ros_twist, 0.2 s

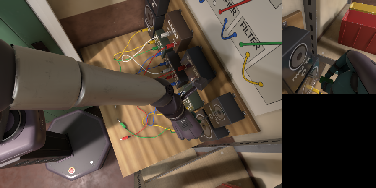R 637 -232 287, 50 2 -87, 4 -100 0, 2, tips 16 35 124, 16 58 126, 7 45 63, -10 43 56, -22 42 51. Base. Camera 404 -233 892, 15 27 -95, 92 -38 4

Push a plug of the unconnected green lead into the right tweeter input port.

twist: {linear: {x: 0.010, y: 0.002, z: 0.000}, angular: {x: -0.01, y: 0.34, z: -0.33}}
gripper: {position: 0.000}
thumb: {thumb_x: 0.000, thumb_y: 0.000, thumb_z: 0.000}
index: {index_x: 0.000, index_y: 0.000, index_z: 0.000}
middle: {middle_x: 0.000, middle_y: 0.000, middle_z: 0.000}
ring: {ring_x: 0.000, ring_y: 0.000, ring_z: 0.000}
little: {little_x: 0.000, little_y: 0.000, little_z: 0.000}
cmd_vel: {linear: {x: 0.000, y: 0.000}, angular: {z: 0.00}}
